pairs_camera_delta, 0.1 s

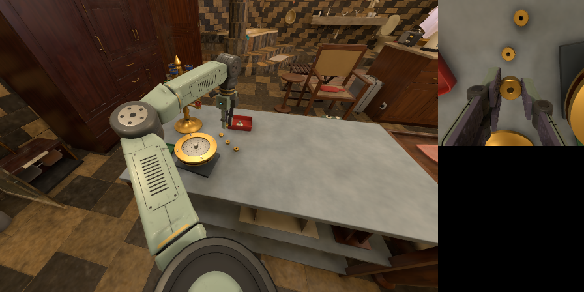R 32 -106 683, 0 71 70, -54 59 -60, 23. Base. Head -3 44. Camera 525, 0 -72 -69

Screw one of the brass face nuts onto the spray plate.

position x=-43 y=+8 z=-36 rotation rx=-0.5 ry=-14.4 rz=-13.9 grip=-23 | base forward=+0 left=+0 turn_left=+0.0 | head pan=-0.1 tilt=+0.0
